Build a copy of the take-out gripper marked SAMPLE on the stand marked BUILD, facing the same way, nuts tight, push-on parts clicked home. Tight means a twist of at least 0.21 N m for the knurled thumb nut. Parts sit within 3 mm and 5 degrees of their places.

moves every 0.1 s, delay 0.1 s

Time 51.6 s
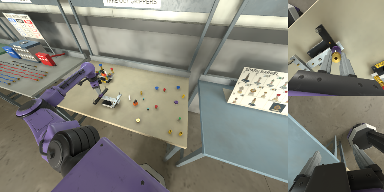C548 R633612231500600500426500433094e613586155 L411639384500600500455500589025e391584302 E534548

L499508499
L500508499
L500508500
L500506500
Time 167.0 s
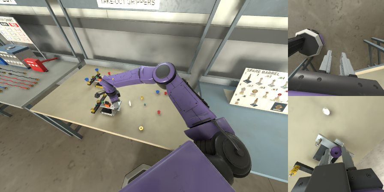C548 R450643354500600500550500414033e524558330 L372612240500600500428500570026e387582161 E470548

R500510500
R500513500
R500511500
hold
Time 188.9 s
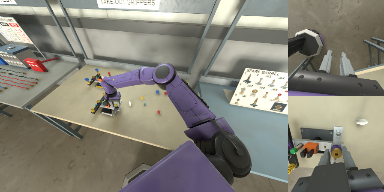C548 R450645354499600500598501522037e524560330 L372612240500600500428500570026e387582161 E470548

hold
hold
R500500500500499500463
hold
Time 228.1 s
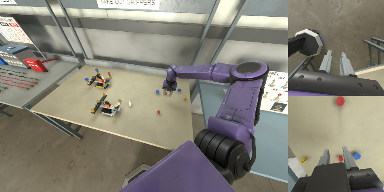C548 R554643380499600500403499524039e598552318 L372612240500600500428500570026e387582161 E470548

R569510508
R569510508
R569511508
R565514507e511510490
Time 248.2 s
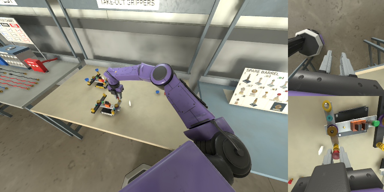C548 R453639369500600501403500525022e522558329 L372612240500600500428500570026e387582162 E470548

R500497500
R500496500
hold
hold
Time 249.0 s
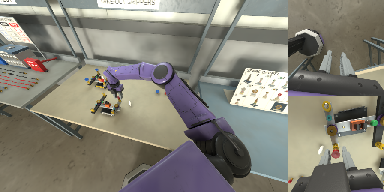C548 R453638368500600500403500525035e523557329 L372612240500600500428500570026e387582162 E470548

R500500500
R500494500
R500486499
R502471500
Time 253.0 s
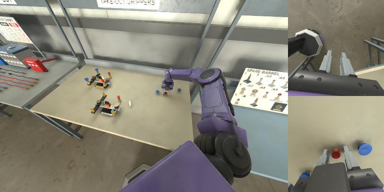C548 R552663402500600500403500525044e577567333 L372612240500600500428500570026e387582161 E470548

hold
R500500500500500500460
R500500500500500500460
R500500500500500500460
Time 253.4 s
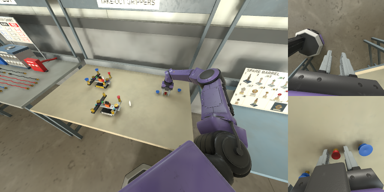C548 R551663402500600500403500524022e577567333 L372612240500600500428500570026e387582161 E470548

R500500500500500500478
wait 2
R500493499
R497485498
R486475492
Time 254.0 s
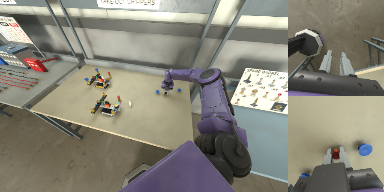C548 R551661401500600500403500524022e577566332 L372612240500600500428500570026e387582161 E470548

R473470484
R458472476
R448478470
R443483467
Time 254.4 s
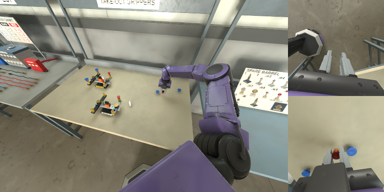C548 R539652395500600500403500525022e578558331 L372612240500600500428500570026e387582162 E470548

R442485467
R442485467
R442485466
R442485466
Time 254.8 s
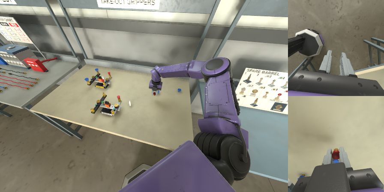C548 R519646383500600500403500525022e573553332 L372612240500600500428500570026e387582161 E470548

R442486466e471486503
R442486467e467485502
R442486467e466487501
R442485467
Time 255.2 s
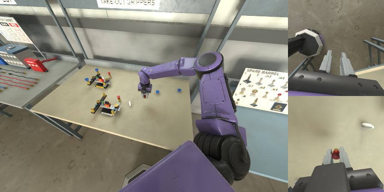C548 R498642371501600500403501525022e562548332 L372612240500600500428500570026e387582161 E470548

R442485466
R442485466
R442485466
R442486467
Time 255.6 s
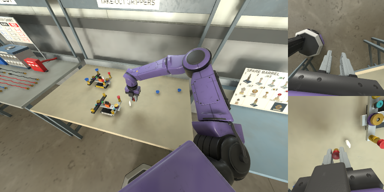C548 R478636359501600500403501525022e548545332 L372612240500600500428500570026e387582161 E470548

R442486467
R442485467
R443486467
R448491470
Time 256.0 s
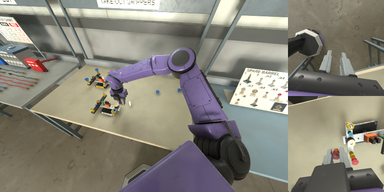C548 R458631348501600500403501525022e533544329 L372612240500600500428500570026e387582161 E470548

R456498474
R471506483
R487513492
R497511498
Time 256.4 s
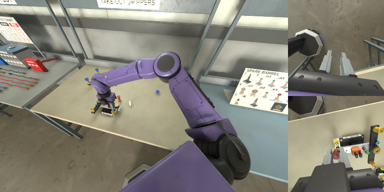C548 R446632341501600500403501524022e523547326 L372612240500600500428500570026e388582162 E470548

hold
hold
hold
R500500500
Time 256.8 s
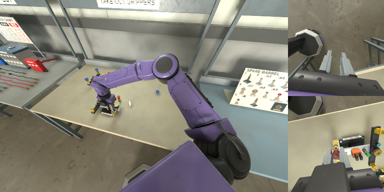C548 R446634341500600500403500525022e523548326 L372612240500600500428500570026e387582161 E470548

hold
R500503501
R501506500
R500508500
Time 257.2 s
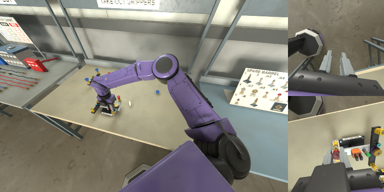C548 R446635341500600500403500524022e522548326 L372612240500600500428500570026e387582161 E470548

R500508500
R500508500
R501507500
R501505500
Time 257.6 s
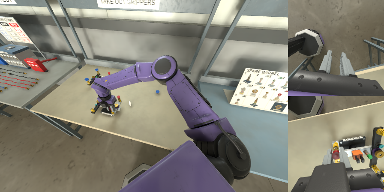C548 R446637341500600500403500525022e522550326 L372612240500600500428500570026e387582162 E470548

hold
hold
hold
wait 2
R500502500
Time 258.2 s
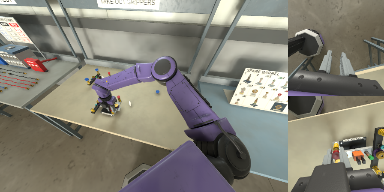C548 R446638341500600500403500524022e522550326 L372612240500600500428500570026e387582162 E470548

R500505500
R500507500
R500509500
R500511500
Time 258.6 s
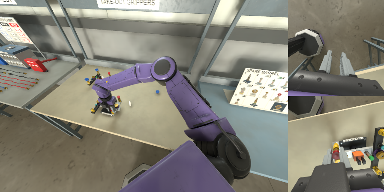C548 R446639341500600500403500525022e521551327 L372612240500600500428500570026e387582162 E470548

R500513500
hold
hold
R500509500
R500505500
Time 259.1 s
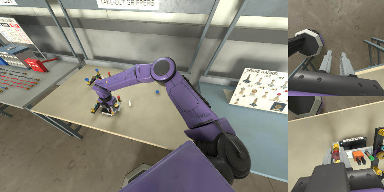C548 R446639341500600500403500525022e521551327 L372612240500600500428500570026e387582162 E470548

R500501500
R500497500
R500496500e500494498
hold
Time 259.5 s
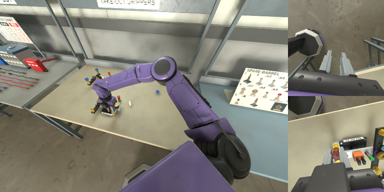C548 R446639340500600500403500525022e522550326 L372612240500600500428500570026e387582161 E470548

hold
hold
hold
R500496500500500500513
hold
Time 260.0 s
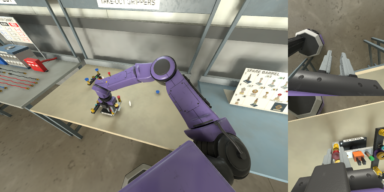C548 R446639340500600500403501525022e522550326 L372612240500600500428500570026e387582161 E470548

hold
hold
R501499500
R500494500
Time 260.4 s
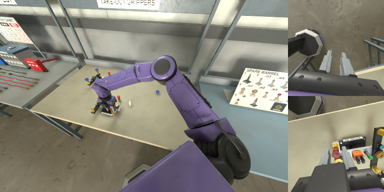C548 R446638341500600500403500525035e522549326 L372612240500600500428500570026e387582161 E470548

R500484500
R500473499
R501469500
R501473500
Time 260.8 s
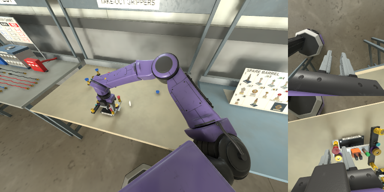C548 R446630341500600500403500524035e523546325 L372612240500600500428500570026e387582161 E470548

R500482500
hold
R500497500
hold
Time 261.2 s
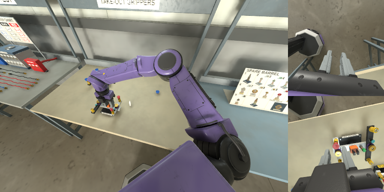C548 R446626340500600500403500525035e524544324 L372612240500600500428500570026e387582161 E470548

hold
B504500502
B516500507
B532500511
B546500508
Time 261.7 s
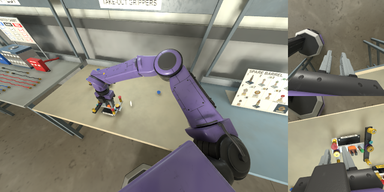C547 R446625341500600500403500524035e520544328 L371612240499600500428499570026e385582164 E470548

B552499507
B551499509
B543499509
B529498506
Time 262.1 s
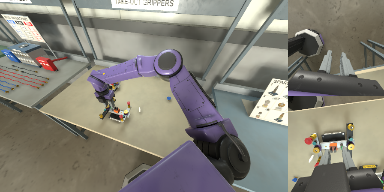C548 R447627340501600499403501525035e523543325 L372612239500600499428500570026e387582161 E470548

B512498499
hold
hold
hold
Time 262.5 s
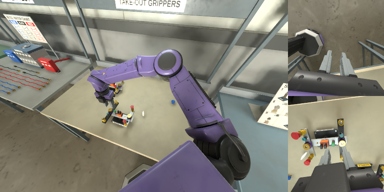C548 R446626341501600500403501525035e524544324 L372612240500600500428500570026e387582161 E470548

hold
hold
hold
hold
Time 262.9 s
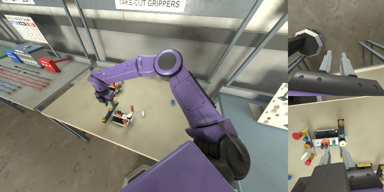C548 R446626340501600500403501525035e524543324 L372612240500600500428500570026e388582161 E470548

hold
hold
hold
R506501502500500500519 B500500500
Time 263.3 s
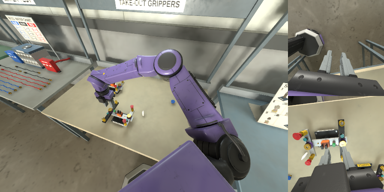C548 R446626341500600500403500525035e524543324 L372612240500600500428500570026e387582161 E470548

R515501504
R529502509
R542503513
R553505516
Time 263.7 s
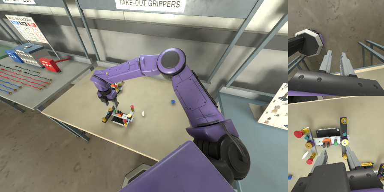C548 R452627342500600500403500525054e531542327 L372612240500600500428500570026e388582162 E470548

R559505517
R561506517
R562506518
R561508518
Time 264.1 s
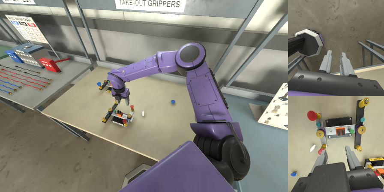C548 R472628348500600500403500525054e549540330 L372612240500600500428500570026e387582161 E470548

R561510518
R561513518
R561515519
R561517518e542507493
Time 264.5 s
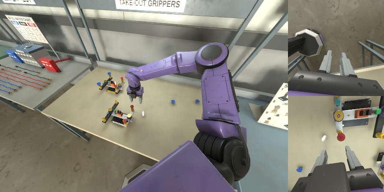C548 R493632355500600500403500525054e567542329 L372612240500600500428500570026e387582161 E470548

R560518518
R559519518
R559520518
R560520518
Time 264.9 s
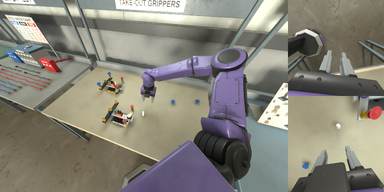C548 R514638361500600500403500524054e582545326 L372612240500600500428500570026e387582161 E470548

R560519518
R560519518
R560519518
R560519518
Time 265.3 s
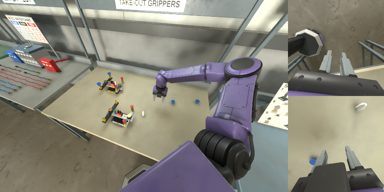C548 R534645367500600500403500524054e594552321 L372612240500600500428500570026e387582161 E470548

R560519518
R557519517
R553517516
R541513513
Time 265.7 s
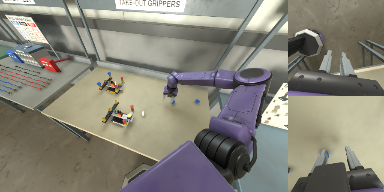C548 R554652373500600500403500524054e603558316 L372612240500600500428500570026e387582161 E470548

R528509509
R515504505
hold
hold
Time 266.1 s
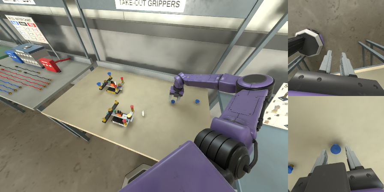C548 R564655376500600500403500525054e605561314 L372612240500600500428500570026e387582161 E470548

hold
R499505500
R499511500
R499517500
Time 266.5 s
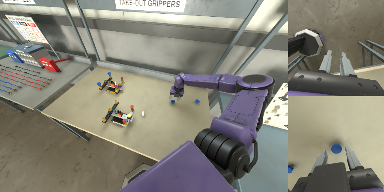C548 R564656377500600500403501524054e604561315 L372612240500600500428500570026e387582161 E470548

R499520501
R499518500
R499514500
hold
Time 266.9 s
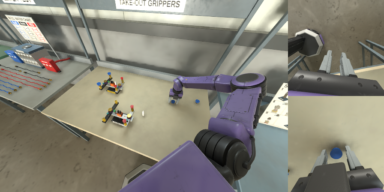C548 R564662376501600500403501525054e601562317 L372612240500600500428500570026e387582161 E470548

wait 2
R501500500500500500460
R501500500500500500460
R500500500500500500460
R500500500
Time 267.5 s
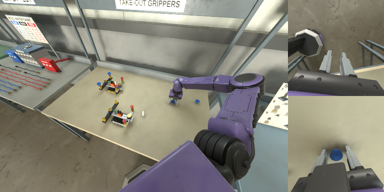C548 R564663377500600500403500525054e601562318 L372612240500600500428500570026e387582161 E470548

hold
R500500500500500500460
R500500500500500500490
R500500500500500500490
R500500500500500500490
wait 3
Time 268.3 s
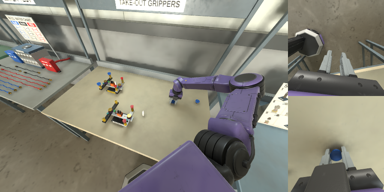C548 R564663377500600500403500524032e601562318 L372612240500600500428500570026e387582161 E470548

hold
R499493500
R497485500
R485475499
R471470497500501500500
R454472495
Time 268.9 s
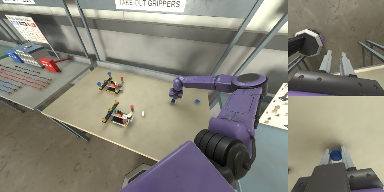C548 R561658376500600500403500525032e601560317 L372612240500600500428500570026e387582161 E470548

R444478494500501500500
R437483493499501500500
R436485493
R435486493500502501500
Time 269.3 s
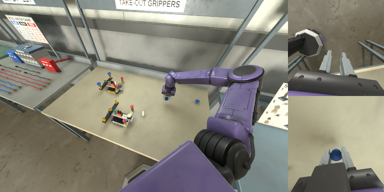C548 R542650374501600500403501526032e591553323 L372612240500600500428500570026e387582161 E470548

R435486492
R435485493500502501500
R435485493
R435485493
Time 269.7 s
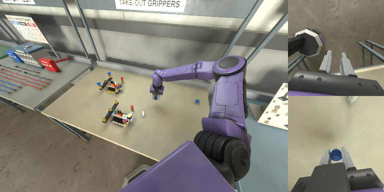C548 R519645372501600500404501528032e576549329 L372612240500600500428500570026e387582161 E470548

R435485493500501501500e451491510
R435485493500502501500
R435485494
R435485494
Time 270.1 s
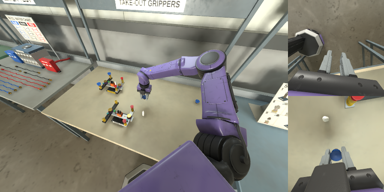C548 R497640369501600499404501530032e559547332 L372612240500600500428500570026e387582161 E470548

R436485493501501500500
R436485493501502500500
R436485493
R436485493500502501500
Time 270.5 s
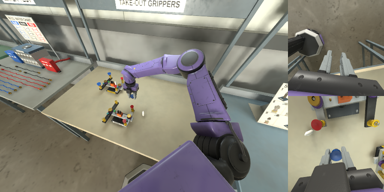C548 R474635367501600500405501531032e540547332 L372612240500600500428500570026e387582161 E470548

R437486493
R442491494500501501500
R451498495
R470508497
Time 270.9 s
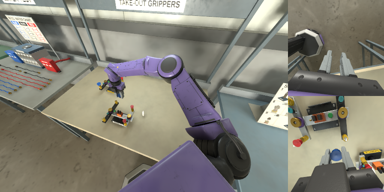C548 R453631364501600499406501533032e522553327 L372612240500600500428500570026e387582161 E470548

R486513499
R497511501
hold
R501502500
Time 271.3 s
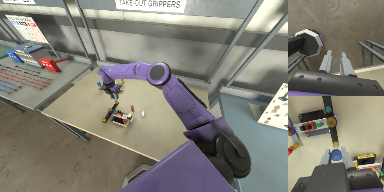C548 R447634364500600500406500533032e518556326 L372612240500600500428500570026e387582161 E470548

hold
hold
R501502500
R502505500
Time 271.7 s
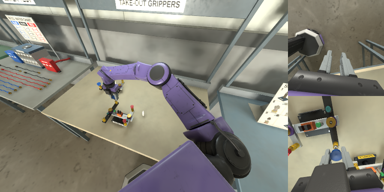C548 R447634364500600500406500533032e519556326 L372612240500600500428500570026e388582161 E470548

R502508500
R501509500
R500508500
R500506500
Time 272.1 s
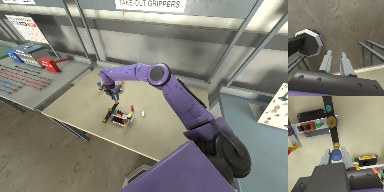C548 R448637364500600500406501533032e519558327 L372612240500600500428500570026e387582161 E470548

R500504500
hold
hold
hold
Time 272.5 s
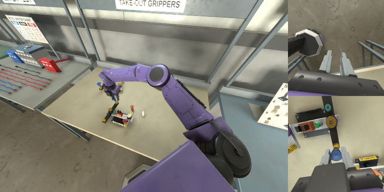C548 R448639364500600500406500533032e519558327 L372612240500600500428500570026e387582161 E470548

R500502500
R500505500
R500507500
R500509500
R500511500
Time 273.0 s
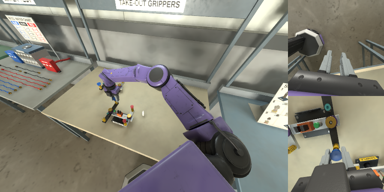C548 R447639364500600500406500533032e518559327 L372612240500600500428500570026e387582162 E470548

R500513500
R500514500
R501512500
R501509500
